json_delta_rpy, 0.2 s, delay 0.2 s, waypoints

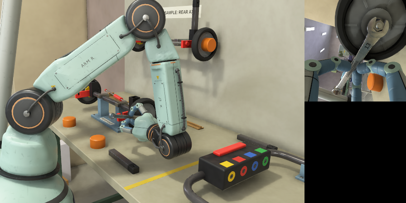R 279 37 111, 1 100 2, -24 3 -97, 9, tips 0 -17 132, 7 8 133, -6 7 133. Base. Camera -215 -772 422, 57 78 -25, 81 -59 2

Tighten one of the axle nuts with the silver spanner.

{"arm": {"position": {"x": 1.2, "y": 1.7, "z": 6.6}, "rotation": {"roll": -0.2, "pitch": 2.9, "yaw": 0.0}, "grip": 0.00, "thumb": {"thumb_x": 0.0, "thumb_y": 0.6, "thumb_z": -0.2}, "index": {"index_x": -3.1, "index_y": -5.2, "index_z": -3.4}, "middle": {"middle_x": 2.5, "middle_y": -5.0, "middle_z": -2.8}}, "base": {"forward": 0.1, "left": -0.3, "turn_left": 0.0}}
